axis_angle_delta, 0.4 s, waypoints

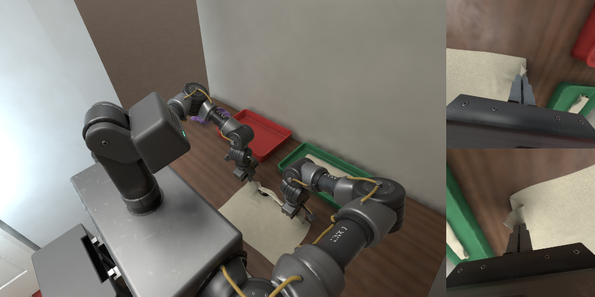R 516 -78 893, 24 0 -97, -97 -1 -24, 2. L 515 174 894, 25 0 -97, 97 1 25, 2. Base. Camera 10 -310 1755, 44 58 -68, 73 -67 -9

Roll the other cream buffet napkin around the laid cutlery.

right position: -2.4 -0.1 -0.3; rotation: 0.22 -0.97 -0.12 0.4; gripper: 0.5
left position: -2.4 0.0 -0.2; rotation: -0.08 -0.98 0.17 0.2; gripper: 0.0
base: -0.1 0.0 0.0
